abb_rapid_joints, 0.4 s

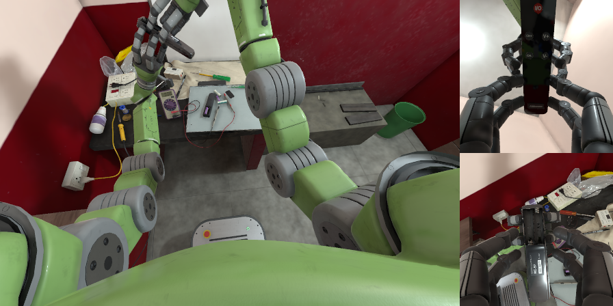R joints -14 55 55 21 92 -132 111, 631 112 1137, 10 72 -69, 91 -35 -23, 48, tips 18 -32 147, 18 32 146, -18 32 147, -18 -32 146. L joints 7 34 10 52 -61 103 -2, 637 144 1126, 5 -48 87, 93 -30 -22, 30, tips 18 23 145, 18 -23 145, -18 -23 145, -18 23 145. Torso joints 560. Camera 98 -7 1387, 46 -6 -89, -12 -99 0
T_ROB_R: MoveAbsJ [-13.8,55.0,54.7,21.4,92.3,-132.0,110.5], vmax, fine, tool0;
T_ROB_R: g_MoveTo 47.9;
T_ROB_R: Set_thumb [18.4,-31.9,146.6];
T_ROB_R: Set_index [18.4,32.1,146.3];
T_ROB_R: Set_middle [-18.4,32.0,146.7];
T_ROB_R: Set_ring [-18.4,-31.9,146.3];
T_ROB_L: MoveAbsJ [7.1,34.3,9.7,52.3,-61.2,102.7,-1.6], vmax, fine, tool0;
T_ROB_L: g_MoveTo 29.9;
T_ROB_L: Set_thumb [18.4,22.7,145.2];
T_ROB_L: Set_index [18.4,-23.2,145.1];
T_ROB_L: Set_middle [-18.4,-23.0,145.1];
T_ROB_L: Set_ring [-18.4,22.9,145.2];
Set_torso [559.7];

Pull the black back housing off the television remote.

T_ROB_R: MoveAbsJ [-17.8,77.3,34.7,12.0,89.8,-142.3,111.1], vmax, fine, tool0;
T_ROB_R: g_MoveTo 47.6;
T_ROB_R: Set_thumb [18.4,-30.9,146.6];
T_ROB_R: Set_index [18.4,31.7,146.2];
T_ROB_R: Set_middle [-18.4,31.1,146.5];
T_ROB_R: Set_ring [-18.4,-31.1,146.3];
T_ROB_L: MoveAbsJ [7.0,34.9,8.4,52.6,-61.4,103.3,-2.5], vmax, fine, tool0;
T_ROB_L: g_MoveTo 14.9;
T_ROB_L: Set_thumb [18.4,-11.1,127.7];
T_ROB_L: Set_index [18.4,23.1,116.8];
T_ROB_L: Set_middle [-18.4,23.3,116.7];
T_ROB_L: Set_ring [-18.4,-22.9,117.2];
Set_torso [562.2];
